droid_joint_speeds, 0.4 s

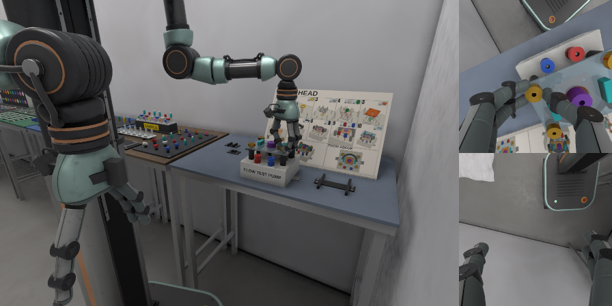R joints -44 19 125 13 -80 -79, 182 -290 137, 0 0 -100, 0 100 0, 126, tips 0 -75 146, 12 74 147, -12 74 147. L joints -2 -2 94 -2 -92 -45, 406 224 122, 0 0 -100, -71 70 0, 15, tips 0 17 145, 12 -15 146, -12 -16 146. Torso joints 945. Base. Camera 412 -512 374, -22 91 -35, 97 23 -2

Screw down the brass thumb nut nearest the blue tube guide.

[0.00, 0.00, 0.00, 0.00, 0.00, 0.00, 0.00, 0.000, 0.000, 0.000, 0.000, 0.000, 0.000, 0.000, 0.000, 0.000, 0.00, 0.00, 0.00, 0.00, 0.00, 0.97, 0.80, 0.000, 0.018, 0.003, 0.000, -0.015, 0.002, 0.000, -0.013, 0.002, 0.000, 0.000, 0.000, 0.000]
